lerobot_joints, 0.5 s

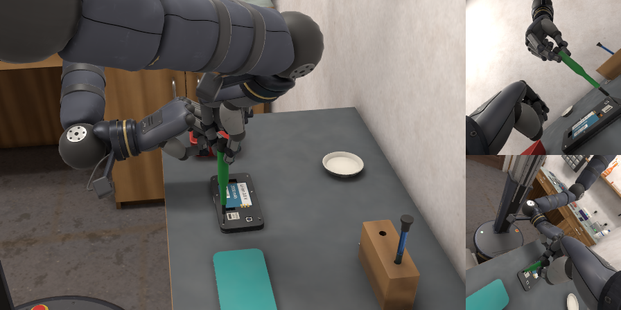R joints 70 41 -97 84 117 -71 -101, 446 -164 1022, 0 2 -100, -68 74 2, 1, tips 15 37 124, 16 62 125, 7 45 63, -10 43 56, -22 42 51. L joints 14 -2 -84 64 -82 -92 103, 434 -49 961, 83 26 -49, -51 2 -86, 0, tips 21 -44 81, 17 -48 124, 6 -44 74, -10 -40 66, -23 -38 60. Torso joints 920. Base. Camera 509 -868 1489, -6 83 -56, 100 7 -1
{"right_j1.pos": 70.3, "right_j2.pos": 41.3, "right_j3.pos": -96.8, "right_j4.pos": 83.8, "right_j5.pos": 117.2, "right_j6.pos": -71.1, "right_j7.pos": -101.2, "right_grip.pos": 1, "right_thumb_x.pos": 14.5, "right_thumb_y.pos": 37.3, "right_thumb_z.pos": 124.0, "right_index_x.pos": 15.9, "right_index_y.pos": 61.7, "right_index_z.pos": 124.8, "right_middle_x.pos": 6.7, "right_middle_y.pos": 44.7, "right_middle_z.pos": 63.1, "right_ring_x.pos": -9.8, "right_ring_y.pos": 43.0, "right_ring_z.pos": 56.1, "right_little_x.pos": -21.8, "right_little_y.pos": 41.5, "right_little_z.pos": 50.9, "left_j1.pos": 14.3, "left_j2.pos": -2.3, "left_j3.pos": -84.0, "left_j4.pos": 63.8, "left_j5.pos": -81.8, "left_j6.pos": -92.1, "left_j7.pos": 103.1, "left_grip.pos": 0, "left_thumb_x.pos": 21.1, "left_thumb_y.pos": -44.0, "left_thumb_z.pos": 80.6, "left_index_x.pos": 17.2, "left_index_y.pos": -47.9, "left_index_z.pos": 124.4, "left_middle_x.pos": 6.1, "left_middle_y.pos": -43.7, "left_middle_z.pos": 74.1, "left_ring_x.pos": -10.2, "left_ring_y.pos": -40.4, "left_ring_z.pos": 66.4, "left_little_x.pos": -22.6, "left_little_y.pos": -38.3, "left_little_z.pos": 60.1, "t1.pos": 919.9, "forward.pos": 0.0, "left.pos": 0.0, "turn_left.pos": 0.0}

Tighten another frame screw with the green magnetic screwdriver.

{"right_j1.pos": 67.8, "right_j2.pos": 48.0, "right_j3.pos": -95.6, "right_j4.pos": 91.0, "right_j5.pos": 115.1, "right_j6.pos": -57.3, "right_j7.pos": -84.5, "right_grip.pos": 0, "right_thumb_x.pos": 19.0, "right_thumb_y.pos": 55.5, "right_thumb_z.pos": 117.0, "right_index_x.pos": 18.5, "right_index_y.pos": 43.9, "right_index_z.pos": 118.2, "right_middle_x.pos": 6.7, "right_middle_y.pos": 44.8, "right_middle_z.pos": 63.1, "right_ring_x.pos": -10.0, "right_ring_y.pos": 42.4, "right_ring_z.pos": 55.7, "right_little_x.pos": -21.2, "right_little_y.pos": 40.8, "right_little_z.pos": 51.5, "left_j1.pos": 14.3, "left_j2.pos": -2.4, "left_j3.pos": -84.0, "left_j4.pos": 63.5, "left_j5.pos": -81.7, "left_j6.pos": -92.0, "left_j7.pos": 103.2, "left_grip.pos": 0, "left_thumb_x.pos": 21.1, "left_thumb_y.pos": -43.9, "left_thumb_z.pos": 80.6, "left_index_x.pos": 16.8, "left_index_y.pos": -47.8, "left_index_z.pos": 125.0, "left_middle_x.pos": 5.9, "left_middle_y.pos": -43.9, "left_middle_z.pos": 74.8, "left_ring_x.pos": -9.9, "left_ring_y.pos": -40.3, "left_ring_z.pos": 66.1, "left_little_x.pos": -22.6, "left_little_y.pos": -38.4, "left_little_z.pos": 60.0, "t1.pos": 920.6, "forward.pos": 0.2, "left.pos": -0.1, "turn_left.pos": 0.0}
